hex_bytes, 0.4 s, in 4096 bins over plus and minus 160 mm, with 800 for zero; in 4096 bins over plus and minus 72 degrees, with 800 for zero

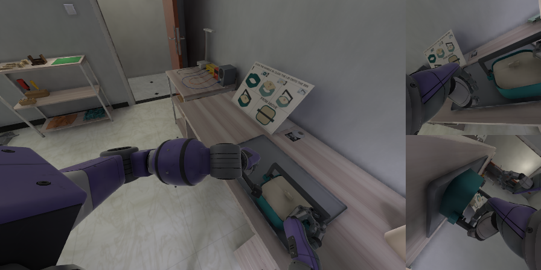R 320 439 108, 92 3 38, -39 3 92, 7, tips 15 37 125, 22 59 125, 3 59 123, -10 40 66. L 152 428 256, 11 99 8, -69 13 -71, 13, tips 15 -33 124, 24 -61 125, 6 -61 125, -10 -40 66. Base. Head 28 44. Camera 546, 0 69 72, 100 0 0

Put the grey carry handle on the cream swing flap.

7EC802775800800800DFE80377F81F8028628117FC852814800800800800800800800800800DC9800800800800800800800800800800800800800800800800800
